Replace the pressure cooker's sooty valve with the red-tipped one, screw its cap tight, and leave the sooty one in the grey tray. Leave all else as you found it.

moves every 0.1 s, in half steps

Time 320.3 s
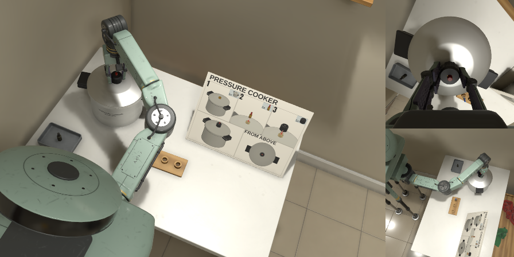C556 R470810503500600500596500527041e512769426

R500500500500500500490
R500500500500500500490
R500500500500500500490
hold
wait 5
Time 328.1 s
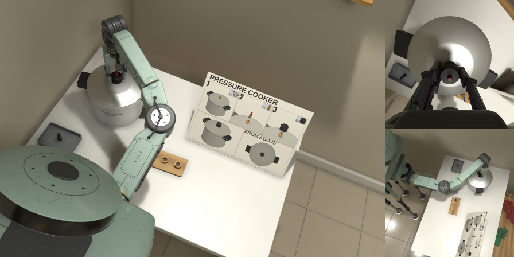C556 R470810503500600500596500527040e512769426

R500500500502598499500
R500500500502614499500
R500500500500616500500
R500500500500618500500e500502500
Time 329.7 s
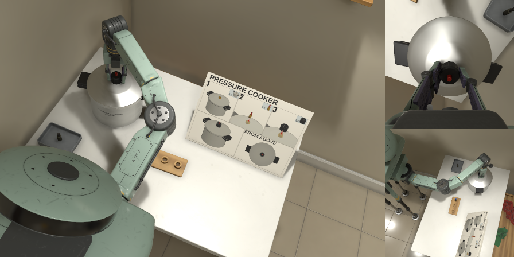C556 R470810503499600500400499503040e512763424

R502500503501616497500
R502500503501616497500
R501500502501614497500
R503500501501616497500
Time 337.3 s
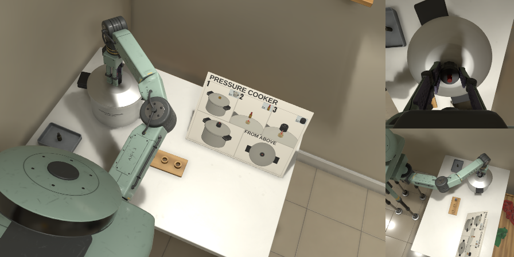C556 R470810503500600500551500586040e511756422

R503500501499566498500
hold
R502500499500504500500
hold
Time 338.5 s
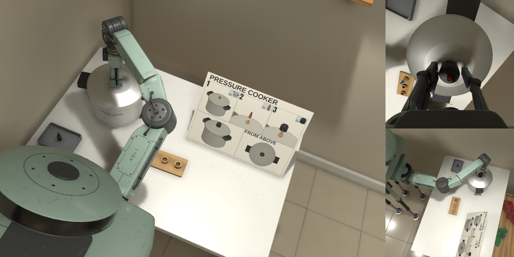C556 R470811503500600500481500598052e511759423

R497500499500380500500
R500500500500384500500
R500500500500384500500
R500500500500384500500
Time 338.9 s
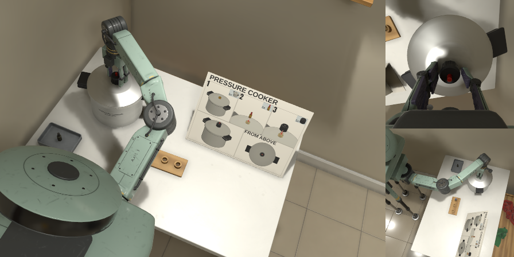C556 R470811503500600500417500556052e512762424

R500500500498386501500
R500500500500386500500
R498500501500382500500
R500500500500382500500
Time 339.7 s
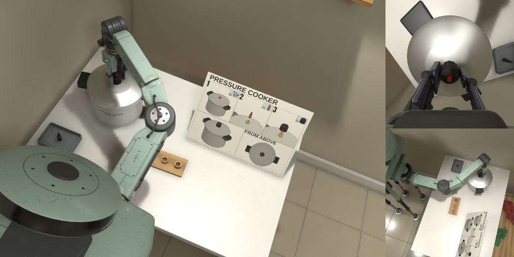C556 R470810503500600500432500426041e512765425

R503500501500502500490
R503500501500502500490
R501500502500502500490
hold
hold
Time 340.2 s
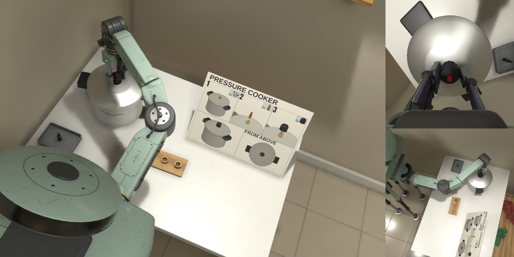C556 R470810503500600500432500427040e512765425

R503500501500548500500
R503500501500594500500
R503500501500610500500
R503500501500614500500
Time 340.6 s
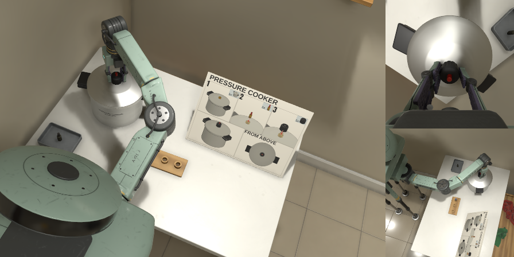C556 R470811503500600500404500473040e512764425

R503500501500612500500
R503500501502612499500
R503500501502614499500
R503500501500614500500
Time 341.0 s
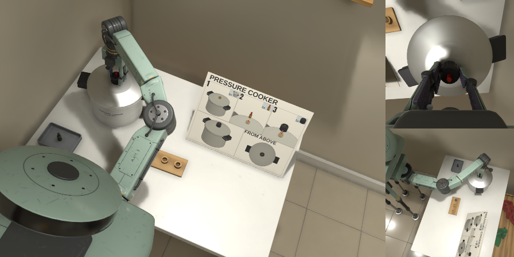C556 R470811503500600500416500555040e512761424

R501500502500612500500
R500500500500612500500
R500500500500610500500
R500500500500606500500
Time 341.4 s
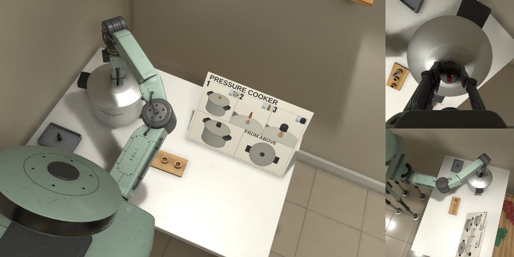C556 R470811503500600500485500599040e511758423

R501500502500566500500
R501500502500524500490
R503500501500506500490
R503500501500504500490
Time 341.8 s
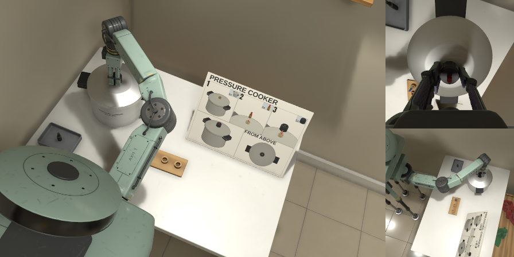C556 R470811503499600500513500599040e511757423

hold
hold
R500500500502500499530
hold
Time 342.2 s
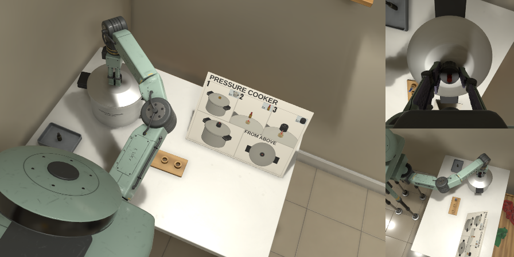C556 R470811503500600500513500599042e511757423

hold
R500496500500502500540
R500488500500502500540
R500476500500500500540
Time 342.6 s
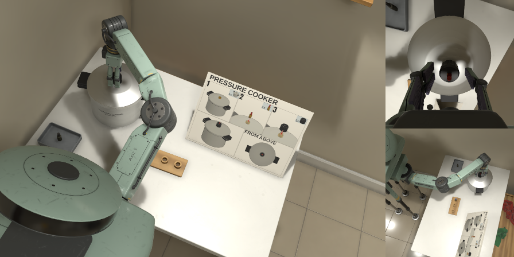C556 R470809503500600500515500599068e511757422

R500454500500500500540
R499436498500500500540
R498424485500500500534
R498424471
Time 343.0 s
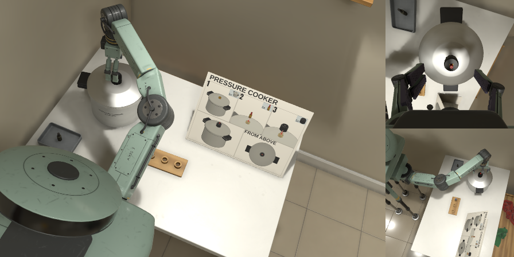C556 R470794501500600500514500599108e509751421

R499436457e514470476
R499452448e526476472
R497470458e522486478
R499482473e513496490
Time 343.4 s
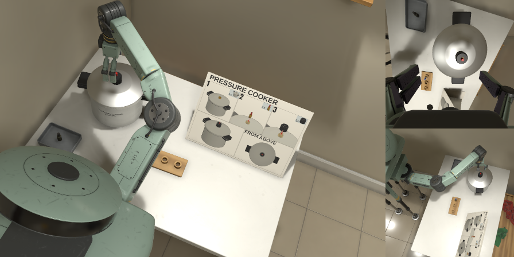C556 R470785492500600501515499599120e513746415

hold
R501500497
hold
hold
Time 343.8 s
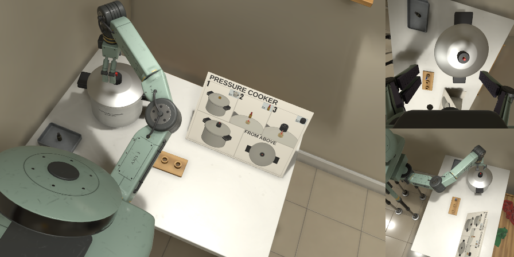C556 R470784491500600500514500599120e514746415

hold
hold
hold
hold
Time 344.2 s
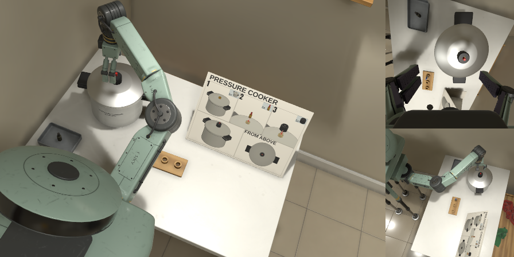C556 R470784491500600500514500599120e514746415

done
